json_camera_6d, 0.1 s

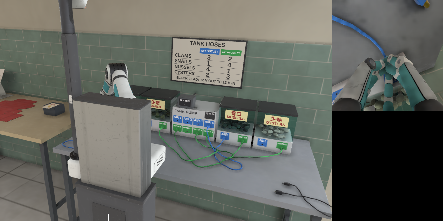R -348 64 1858, 14 70 70, 21 -71 67, 3, tips 0 -16 148, 11 -17 147, 7 -4 137, -1 5 141, -5 -5 143. Base. Camera 751, 2 -94 -34
{"arm": {"position": [-0.348, 0.064, 1.858], "rotation": [-0.968, -0.056, 0.246, 0.212, -0.707, 0.675], "gripper": 0.003, "thumb": [0.000, -0.016, 0.148], "index": [0.011, -0.017, 0.147], "middle": [0.007, -0.004, 0.137], "ring": [-0.001, 0.005, 0.141], "little": [-0.005, -0.005, 0.143]}, "base": [0.000, 0.000, 0.000]}

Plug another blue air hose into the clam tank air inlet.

{"arm": {"position": [-0.345, 0.053, 1.866], "rotation": [-0.967, -0.060, 0.249, 0.213, -0.727, 0.652], "gripper": 0.000, "thumb": [0.000, 0.003, 0.137], "index": [-0.009, 0.002, 0.131], "middle": [-0.002, -0.003, 0.134], "ring": [0.004, -0.006, 0.133], "little": [0.008, 0.003, 0.133]}, "base": [0.000, 0.000, 0.000]}
